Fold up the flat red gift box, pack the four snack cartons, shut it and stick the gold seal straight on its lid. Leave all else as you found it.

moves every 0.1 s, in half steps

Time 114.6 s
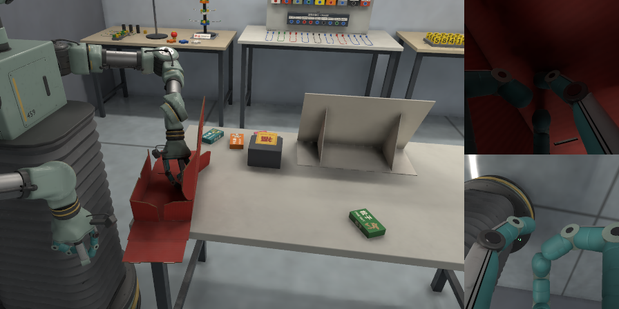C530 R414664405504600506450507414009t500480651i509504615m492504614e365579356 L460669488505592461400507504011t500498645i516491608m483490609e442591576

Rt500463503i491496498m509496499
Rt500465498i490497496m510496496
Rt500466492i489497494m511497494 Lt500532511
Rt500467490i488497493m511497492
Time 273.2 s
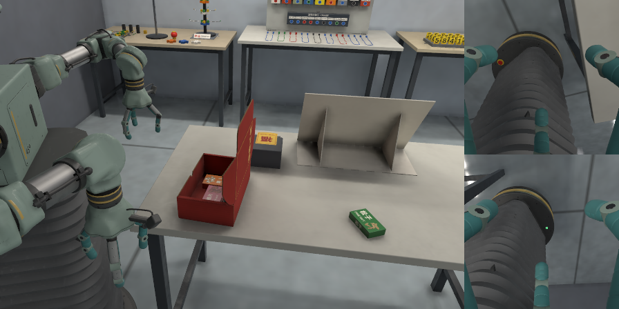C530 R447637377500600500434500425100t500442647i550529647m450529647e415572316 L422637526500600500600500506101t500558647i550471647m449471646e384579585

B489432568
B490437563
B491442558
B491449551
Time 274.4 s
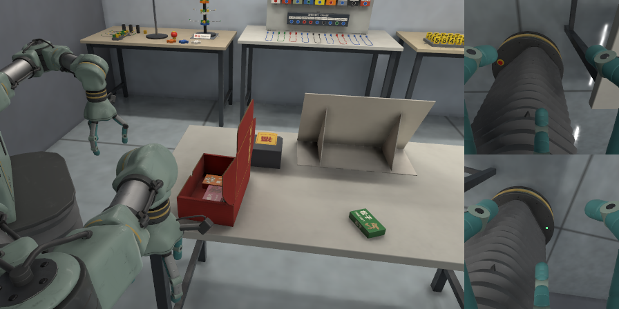C530 R470636368500600499459500409100t500442647i550529647m450529647e461572298 L401637502500600499593500536101t500558647i550471647m449471646e346579543

B510465542
B512455553
B515447562
B517441570
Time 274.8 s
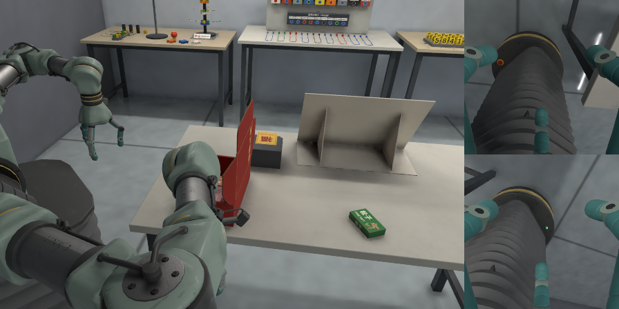C530 R486637371500600500471500404100t500442647i550529647m450529647e487573301 L401637495500600500588500547101t500558647i550471647m449471646e339578528

B519436576
B520434580
B521432582
B521432581
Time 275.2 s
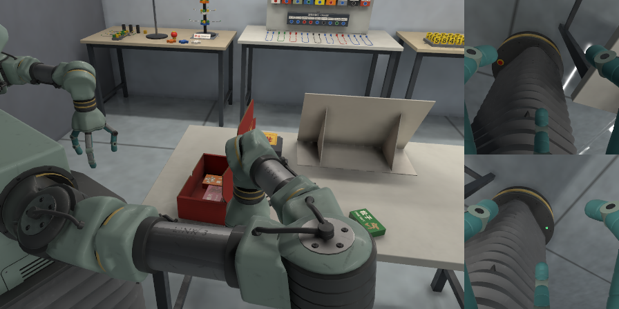C530 R514637384500600500497500400100t500442647i550529647m450529647e527572314 L400637482500600500573500568101t500558647i550471647m449471646e332579502

B520434579
B519438575
B517443569
B515450560
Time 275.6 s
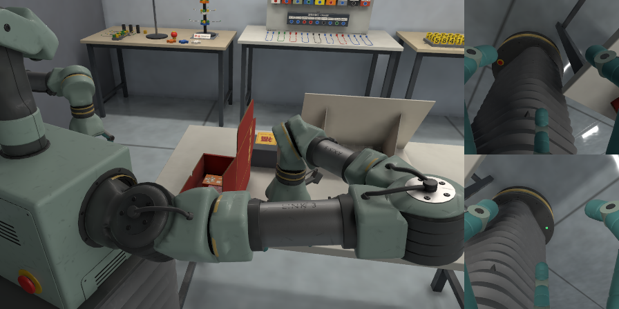C530 R534637399500600500517500401100t500442647i550529647m450529647e562572335 L402637472500600500558500582101t500558647i550471647m449471646e331579477

B512458550
B509467539
B506477527
B503488514
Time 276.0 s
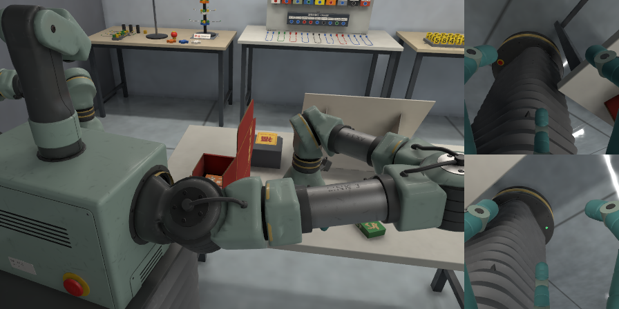C530 R543637409500600500527500404100t500442647i550529647m450529647e579572350 L404637467500600500549500587101t500558647i550471647m449471646e333579462

hold
hold
hold
hold
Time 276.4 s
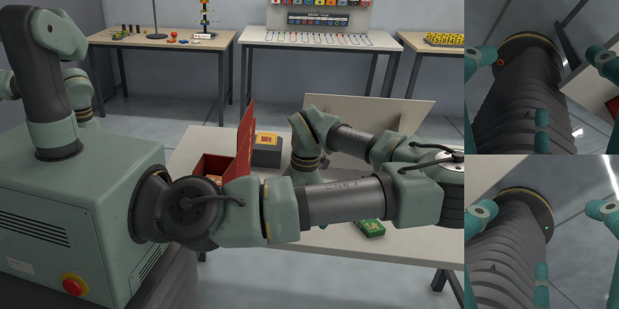C530 R542637409500600500528500404100t500442647i550529647m450529647e580572350 L403637467500600500549500587101t500558647i550471647m449471646e333578462

hold
R533508520
R563514541
R588520560
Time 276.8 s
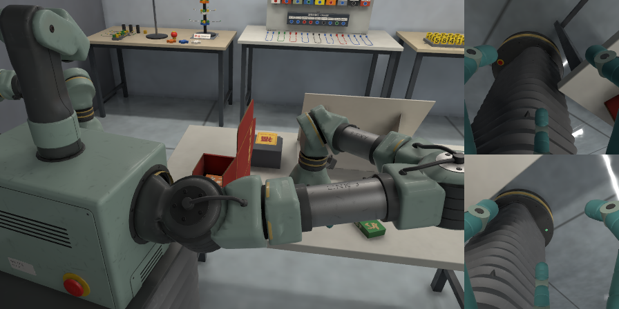C530 R548639413500600500527500404100t500442647i550529647m450529647e580573351 L403637467500600500549500587101t500558647i550471647m449471646e333578462

R596522566e503510525
R596524566
R597524564
R597522564
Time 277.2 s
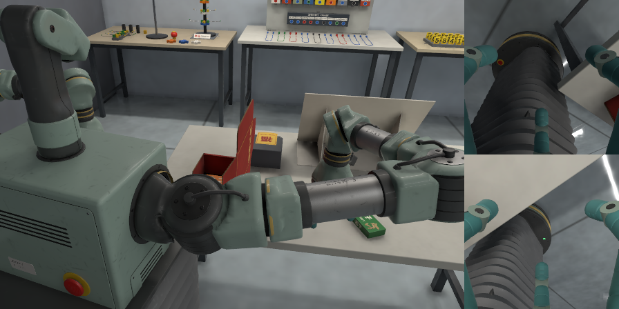C530 R565643424499600499527500404100t500442647i550529647m450529647e581574355 L403637467500600500549500587101t500558647i550471647m449471646e333578462

R597522564
R596522566
R596524566
R596522566
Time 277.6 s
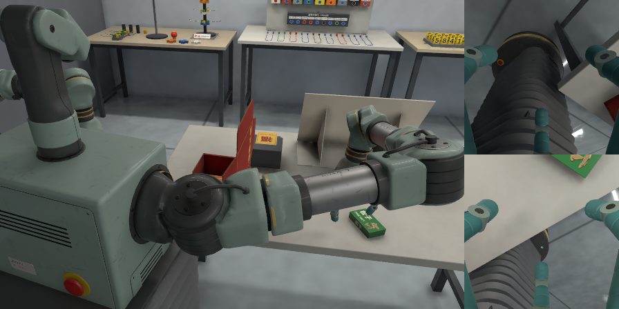C530 R579647434499600499527499404100t500442647i550529647m450529647e580574365 L403637467500600500549500587101t500558647i550471647m449471646e333578462

R597522564
R595522563
R589520561
R562514543
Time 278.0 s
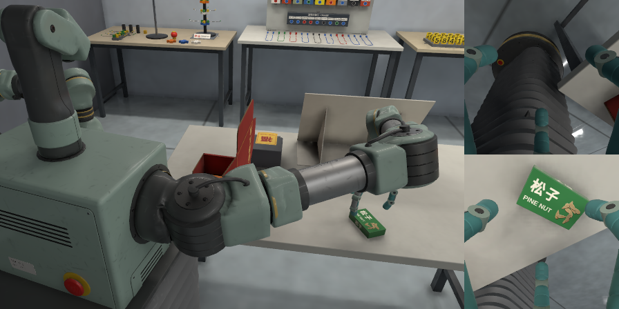C530 R597652446499600499528500404100t500442647i550529647m450529647e577577379 L403637467500600500549500587101t500558647i550471647m449471646e333578462

R534506523
hold
hold
hold
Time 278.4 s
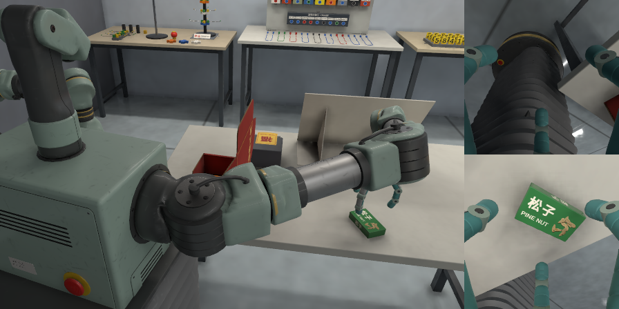C530 R600652448500600500528500404100t500442647i550529647m450529647e576578383 L403637467500600500549500587101t500558647i550471647m449471646e333578462

hold
R500522496
R499546493500498500500
R499564491
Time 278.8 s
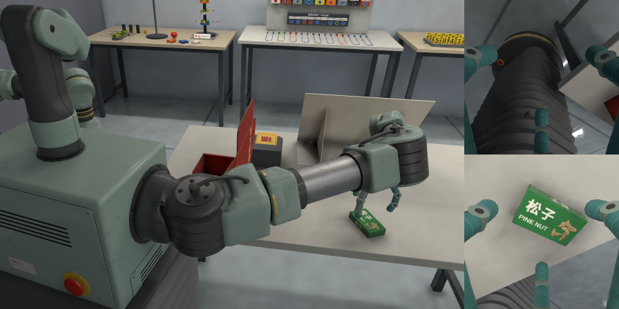C530 R600657448500600500528500404100t500442647i550529647m450529647e576580383 L403637467500600500549500587101t500558647i550471647m449471646e333578462

R499562493
R500554496
R497546497
R499528497
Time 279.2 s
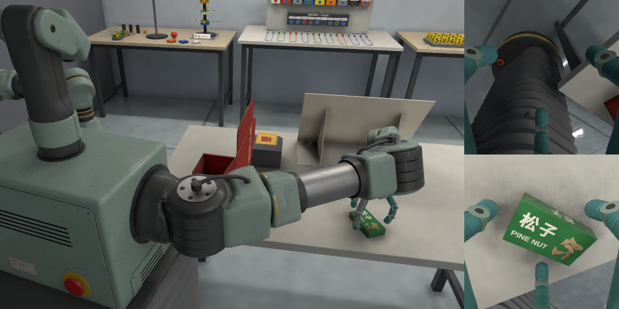C530 R600667447500600500528500404100t500442647i550529647m450529647e576585384 L403637467500600500549500587101t500558647i550471647m449471646e333578462

hold
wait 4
R496498498
hold
hold
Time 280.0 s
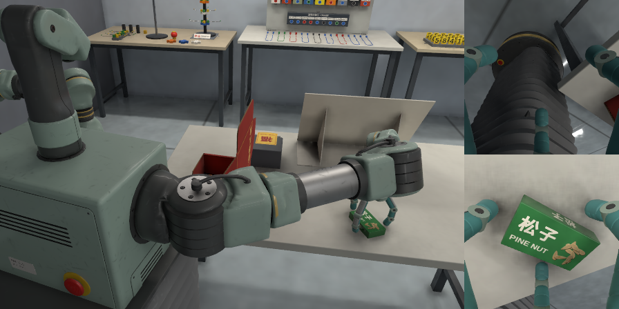C530 R600668447500600500528500404100t500442647i550529647m450529647e576586385 L403637467500600500549500587101t500558647i550471647m449471646e333578462

R498496499
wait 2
Rt500504500i497498500m503498500
hold
Ri497498500
Rt500503500i496498500m503498500
Ri496498500m504498500
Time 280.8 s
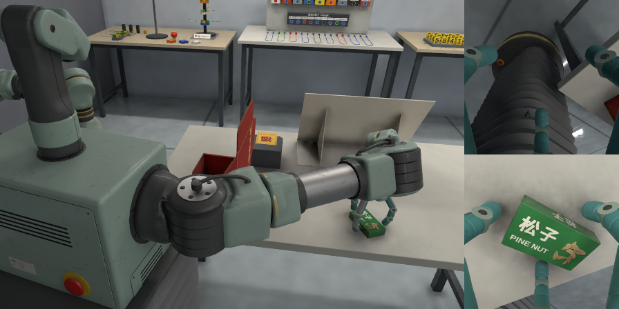C530 R600668447500600500528500404092t500446647i547527647m453527647e576586385 L403637467500600500549500587101t500558647i550471647m449471646e333578462

Ri496498500m504498500
Rt500502500i496498500m504498500
Rt500503500i496498500m504498500
Rt500504500i496498500m504497500
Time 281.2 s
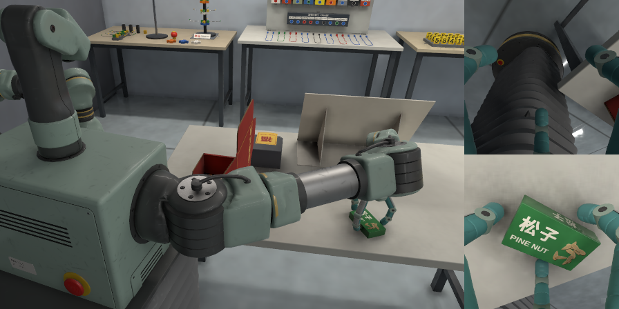C530 R600668447500600500528500404084t500449647i542525647m457525647e576586385 L403637467500600500549500587101t500558647i550471647m449471646e333578462

Rt500504500i496497500m504497500
Rt500505500i496497500m504497500
Rt500505500i496497500m504497500
Rt500505500i495497500m505497500
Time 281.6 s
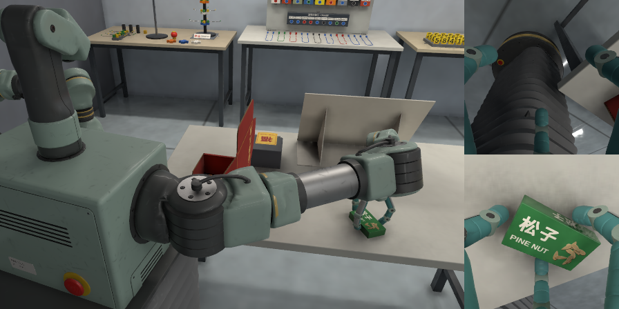C530 R600668447500600500528500404073t500454647i538522647m462522647e576586385 L403637467500600500549500587101t500558647i550471647m449471646e333578462

Rt500505500i495497500m505497500
Rt500506500i495497500m505498500
Rt500506500i495497500m505497500
Rt500502499i497499499m503499499
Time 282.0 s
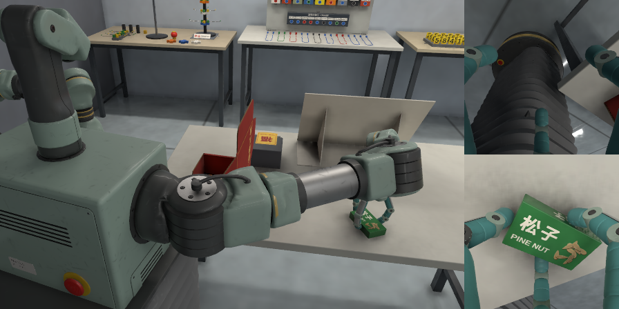C530 R600668447500600500528500404063t500460647i534519647m465520647e576586385 L403637467500600500549500587101t500558647i550471647m449471646e333578462

Rt500504499i493496498m507496498
Rt500507498i488494497m512494497
Rt500509498i487494496m513493496
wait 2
R499466497
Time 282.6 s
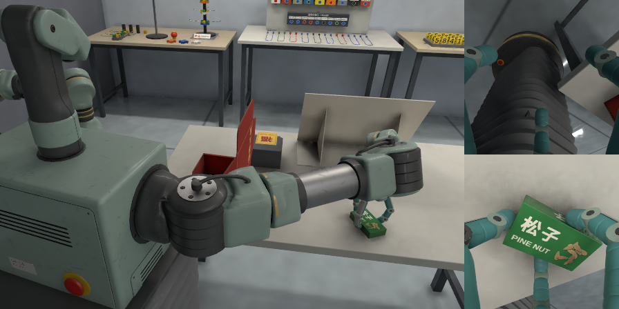C530 R600668447500600500528500404060t500461646i532518646m467518646e576586385 L403637467500600500549500587101t500558647i550471647m449471646e333578462

R499434497m512495497
R498408499
R496402498
R496402498
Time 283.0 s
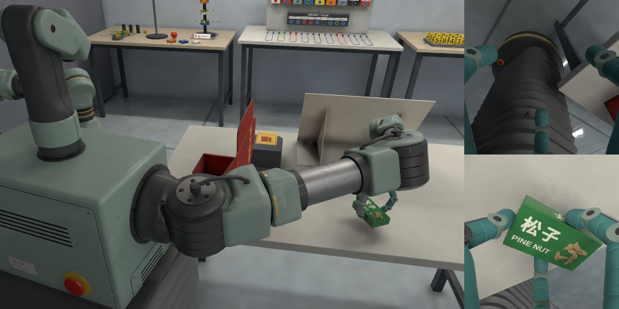C530 R600656447500600500528500404060t500461646i532518646m467518646e576580383 L403637467500600500549500587101t500558647i550471647m449471646e333578462

R497408497
R497434497
R496464498
hold
